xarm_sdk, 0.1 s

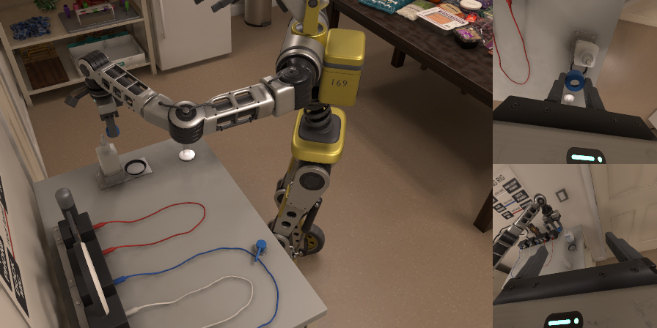R 375 -104 406, 65 70 -30, 69 -71 -16, 110. L 548 314 201, -1 -1 -100, 60 -80 0, 34. Base. Camera -39 1227 1016, 15 -71 -68, -98 -21 0
right.set_servo_cartesian([374.7, -103.5, 405.8, -151.7, -70.0, 17.5])
right.set_gripper_position(850)
left.set_servo_cartesian([548.5, 314.4, 200.8, -180.0, 0.6, 36.6])
left.set_gripper_position(264)
base.move(0.0, 0.0, 0.0)

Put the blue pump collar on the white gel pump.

right.set_servo_cartesian([374.5, -103.5, 405.5, -151.7, -69.9, 17.5])
left.set_servo_cartesian([579.0, 314.8, 201.8, -179.7, -0.1, 39.6])
left.set_gripper_position(186)
base.move(-0.2, 0.0, 0.0)
